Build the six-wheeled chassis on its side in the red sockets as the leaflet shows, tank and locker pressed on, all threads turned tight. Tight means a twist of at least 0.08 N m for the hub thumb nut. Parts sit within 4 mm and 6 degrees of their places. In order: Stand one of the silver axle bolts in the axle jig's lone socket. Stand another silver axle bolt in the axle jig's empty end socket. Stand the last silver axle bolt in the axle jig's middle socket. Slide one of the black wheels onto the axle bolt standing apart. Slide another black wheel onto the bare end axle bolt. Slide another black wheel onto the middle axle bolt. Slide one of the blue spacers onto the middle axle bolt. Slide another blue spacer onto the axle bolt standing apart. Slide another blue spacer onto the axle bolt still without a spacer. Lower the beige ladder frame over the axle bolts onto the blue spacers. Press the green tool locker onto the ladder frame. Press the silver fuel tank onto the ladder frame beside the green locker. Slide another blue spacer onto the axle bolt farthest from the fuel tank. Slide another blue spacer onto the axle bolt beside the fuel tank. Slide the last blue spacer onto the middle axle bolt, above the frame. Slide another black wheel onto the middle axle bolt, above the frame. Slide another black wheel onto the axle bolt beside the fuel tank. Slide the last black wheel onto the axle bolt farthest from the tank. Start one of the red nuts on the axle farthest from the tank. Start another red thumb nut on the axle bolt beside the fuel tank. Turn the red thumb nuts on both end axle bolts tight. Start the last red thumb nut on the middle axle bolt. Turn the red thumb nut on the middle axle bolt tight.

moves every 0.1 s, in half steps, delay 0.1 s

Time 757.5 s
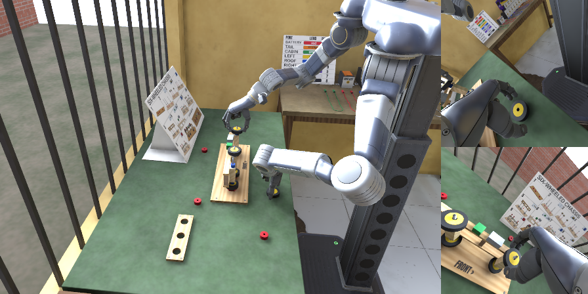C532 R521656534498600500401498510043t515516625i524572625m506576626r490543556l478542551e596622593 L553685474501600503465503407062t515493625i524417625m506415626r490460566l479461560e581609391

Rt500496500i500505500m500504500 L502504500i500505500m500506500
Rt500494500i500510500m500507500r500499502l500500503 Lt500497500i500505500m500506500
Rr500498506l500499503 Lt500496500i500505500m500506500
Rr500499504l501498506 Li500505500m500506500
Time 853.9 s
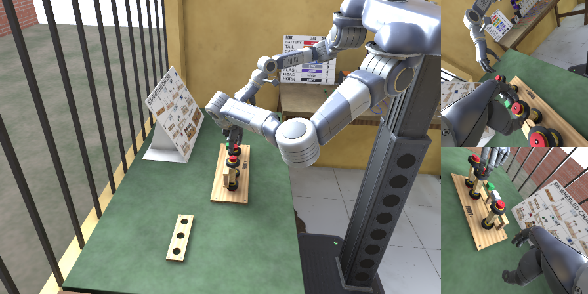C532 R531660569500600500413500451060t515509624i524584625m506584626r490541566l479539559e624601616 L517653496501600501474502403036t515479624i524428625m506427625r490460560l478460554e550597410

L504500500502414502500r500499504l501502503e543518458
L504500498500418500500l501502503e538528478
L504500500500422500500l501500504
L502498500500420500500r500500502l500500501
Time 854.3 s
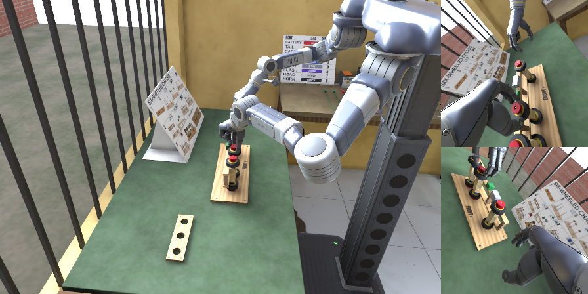C532 R531660570500600500413500451060t515509624i524584625m506584626r490541566l479539559e623601616 L518653496499600501538502408038t515480624i524427625m506427625r490459564l479462558e560601401

L502500500500414500500l500499501
L500500500500410502500r500501501
L500500500500400502500
L500500498498392500500e498560596
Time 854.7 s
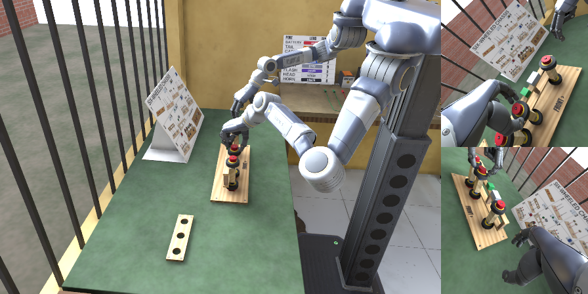C532 R531660569500600500413500451060t515509624i524584625m506584626r490541566l479539559e623601616 L517653496498600502587503451038t515480624i524427625m506427625r490459566l478461559e566614406

L502500498498390500500
L502502498498396500500e471520606
L504504498498414500500
L502502498496438500500
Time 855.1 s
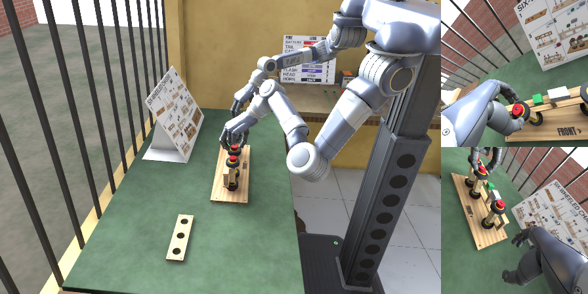C532 R531660570500600500413500451060t515509624i524584625m506584626r490541566l479539559e623601616 L517653496497600501596502528038t515480624i524427625m506427625r490460566l478461559e564624428

L504500496496470500500
L504498496498492500500
hold
hold
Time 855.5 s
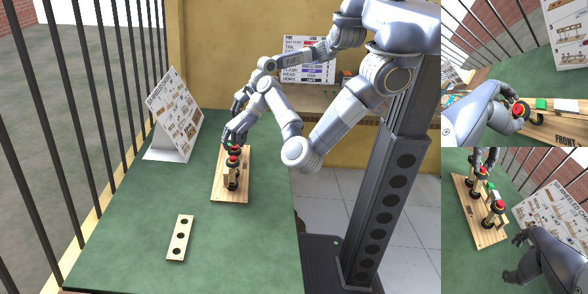C532 R531660570500600500413500451060t515509624i524584625m506584626r490541566l479539559e623601616 L518653496498600498588503547038t515480624i524427625m506427625r490460566l478461559e562624436

Lt500495500i500505500m500505500
L500498498t500489500i500511500m500511500
Lt500489500i500511500m500511500
L502500498500504500500t500498500i499501500m500501500
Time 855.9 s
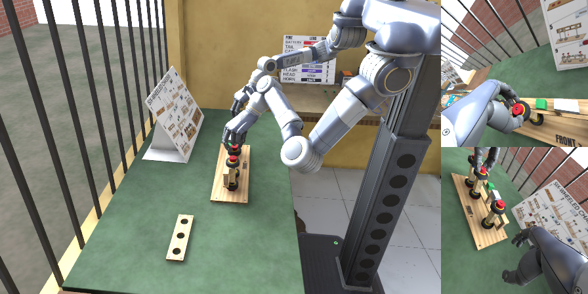C532 R531660570500600500413500451060t515509624i524584625m506584626r490541566l479539559e623601616 L517653496498600498588503547024t515473624i524434625m506434625r490460566l478461559e562624437

L502502498500526500500t501494498i499502499m500501499r500500498l501500499
L502502496500552500500t501488497i499504499m500503498r500500497l501500497e514500445
L502500496502580500500t501488497i499506498m500506498r500500497
L502500496502600498500t500489497i499507498m500506498r500500497l501500497e527482398
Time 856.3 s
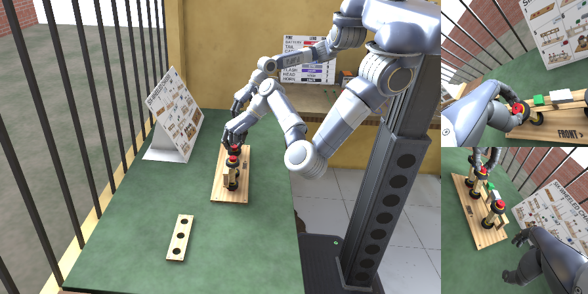C532 R531660570500600500413500451060t515509624i524584625m506584626r490541566l479539559e623601616 L517653496497600499598503520020t516470624i524435625m506435625r490460564l479461557e563624431

L502500496500608500500t500489497i499508498m500507498r500500497
L502500496500608500500r500500497l500500498e504446404
L502500498502602500500i499507498r500500497l500500498
L502500498502592498500
